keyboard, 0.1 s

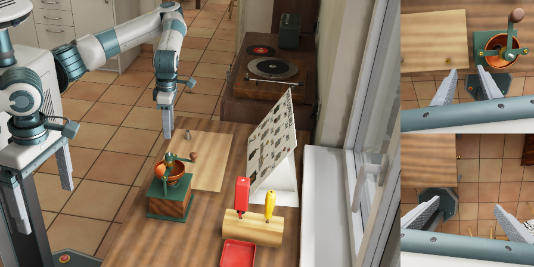R -307 619 694, 0 100 0, -36 0 -93, 128. L -102 832 1315, 1 100 0, -11 0 -99, 47. Base. Camera 1080, 0 54 84, 100 -1 0

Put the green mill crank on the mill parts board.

L> d2 r4 s22 e1
